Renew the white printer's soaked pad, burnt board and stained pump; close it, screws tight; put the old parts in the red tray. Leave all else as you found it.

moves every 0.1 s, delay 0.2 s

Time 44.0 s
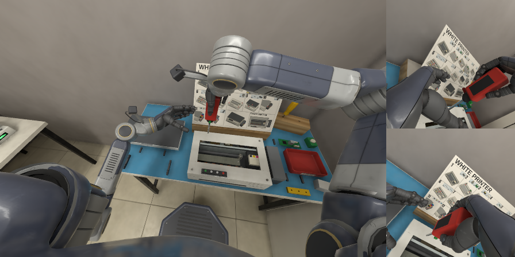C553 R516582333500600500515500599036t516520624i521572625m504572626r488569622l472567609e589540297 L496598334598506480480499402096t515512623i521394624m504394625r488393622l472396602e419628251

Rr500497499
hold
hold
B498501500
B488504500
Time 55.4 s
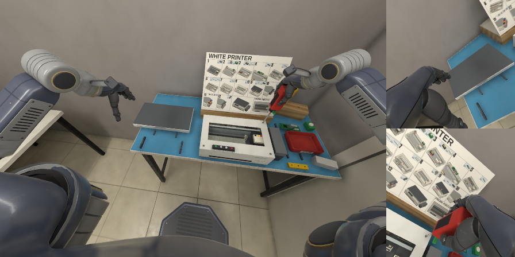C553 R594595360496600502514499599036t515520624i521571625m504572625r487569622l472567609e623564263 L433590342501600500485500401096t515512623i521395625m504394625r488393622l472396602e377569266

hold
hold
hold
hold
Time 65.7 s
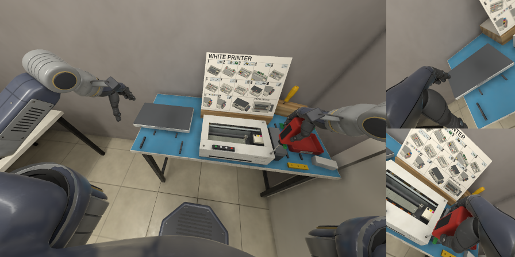C553 R586594315498600501513499599036t516520624i521571625m504571625r488569622l472567609e628569227 L433590342501600500485500401096t515512623i521395625m504394625r488393622l472396602e377569266

hold
R501506498
R501505498
hold
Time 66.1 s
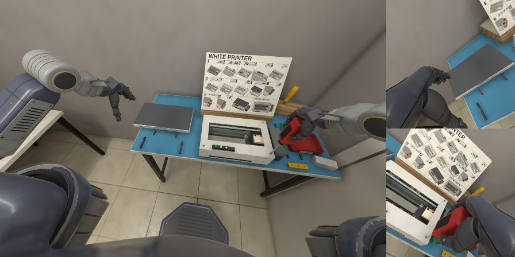C553 R586594315498600501513499599036t516520624i521571625m504571625r488569622l472567609e628569227 L433590342501600500485500401096t515512623i521395625m504394625r488393622l472396602e377569266

R500506498
hold
hold
hold
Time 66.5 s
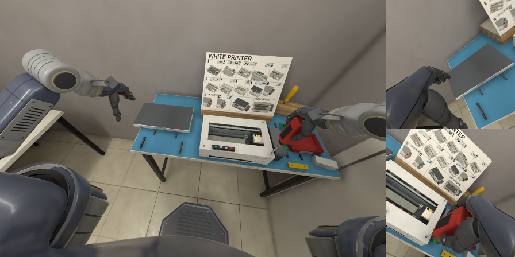C553 R586594315498600501513499599036t515520624i521571625m504571625r488569622l472567609e628569227 L433590342501600500485500401096t515512623i521395625m504394625r488393622l472396602e377569266

hold
hold
hold
hold
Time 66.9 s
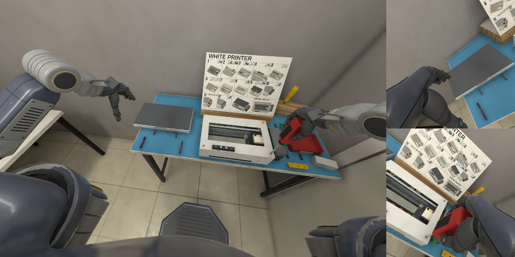C553 R586594315498600501513499599036t515520624i521571625m504571625r488569622l472567609e628569227 L433590342501600500485500401096t515512623i521395625m504394625r488393622l472396602e377569266

hold
hold
hold
hold
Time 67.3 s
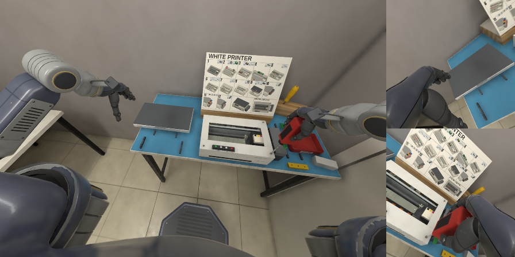C553 R586594315498600501513499599036t515520624i521571625m504571625r488569622l472567609e628569227 L433590342501600500485500401096t515512623i521395625m504394625r488393622l472396602e377569266

R501503498t498527492r501496499
R500500498
R500498498
R500495498
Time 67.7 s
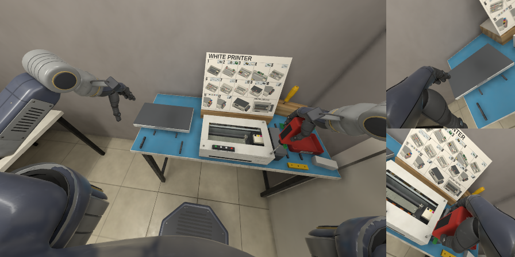C553 R586594314498600501513499599036t515520624i521571625m504572626r488569622l472567609e628569227 L433590342501600500485500401096t515512623i521395625m504394625r488393622l472396602e377569266

R500491498
R496489499500499500500t501528492
R478491502500496500500
R459493505501493500500e502485531
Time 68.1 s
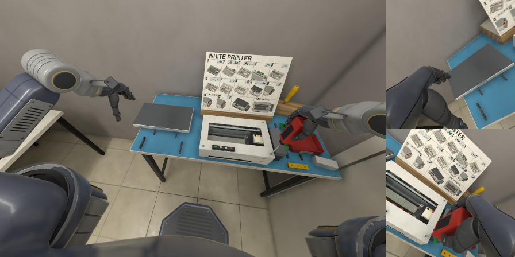C553 R586592314498600500512500599036t514520624i522571625m504572626r488570622l472567609e627568227 L433590342500600500485500401096t515512623i521395625m504394625r488393622l472396602e376569266

R449494506500492500500
R448495506500492501500
R449495506501492501500
R449494505501492500500e489482549
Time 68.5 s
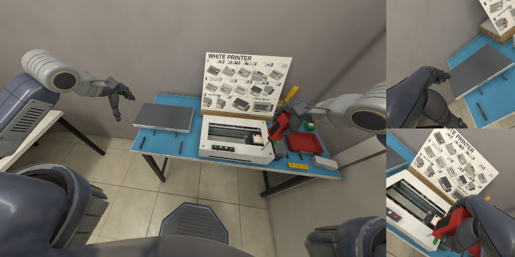C553 R571589316498600500504500600036t514520624i522571625m504572626r488570622l472567609e628562240 L433590342500600500485500401096t515512623i521395625m504394625r488393622l472396602e376569266

R449494505500492500500e484479550
R450494505500492501500t502528492m500491497e478483549
R450495506500492501500e475487547
R450495506500492501500e471487545
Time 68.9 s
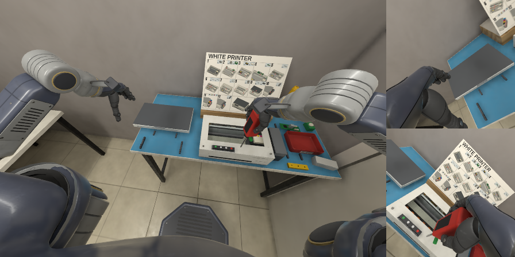C553 R549588319497600500491499600036t514520624i522571625m504572626r488570622l472567609e623555261 L433590342500600500485500401096t515512623i521395625m504394625r488393622l472396602e376569266

R449494505501492501500e468488542
R451496505501492501500e465490538
R458506504501493500500e470498531
R467515503500494500500e476504523
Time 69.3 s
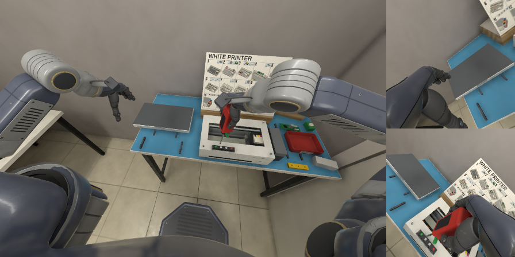C553 R526586322496600500479499598036t514520624i522571625m504572626r488570622l472567609e610548281 L433590342500600500485500401096t515512623i521395625m504394625r488393622l472396602e377569265

R482516501e486507513
R496511499501499501500t503528492i499485496e497506503
R502505498
hold
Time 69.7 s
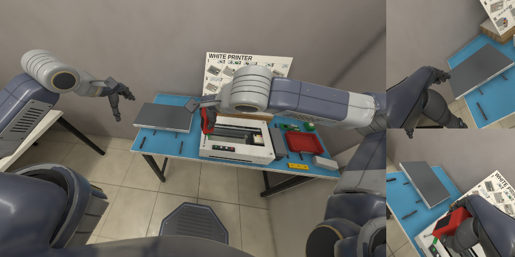C553 R512591324497600499471500596036t514520624i522571625m504572626r488570622l472567609e600549292 L433590342501600500485500401096t515512623i521395625m504394625r488393622l472396602e377569265

hold
hold
hold
hold
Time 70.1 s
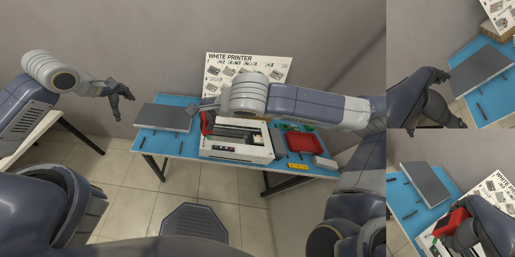C553 R511592324496600500471499596036t516520624i521571625m503572626r488569622l472567609e600550292 L433590342500600500485500401096t515512623i521395625m504394625r488393622l472396602e377569265

R502499499
hold
R502499499
hold
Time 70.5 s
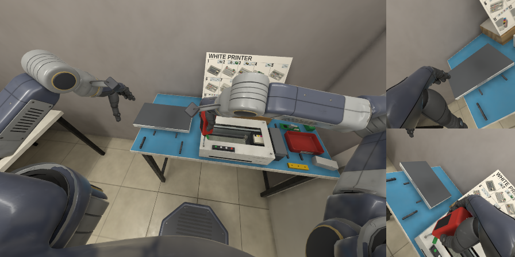C553 R512592324496600500471499596036t516520624i521571625m503572626r488569622l472567609e600550292 L433590342501600500485500401096t515512623i521395625m504394625r488393622l472396602e377569265

hold
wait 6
R500500498t500528492m501491497
hold
R500500498
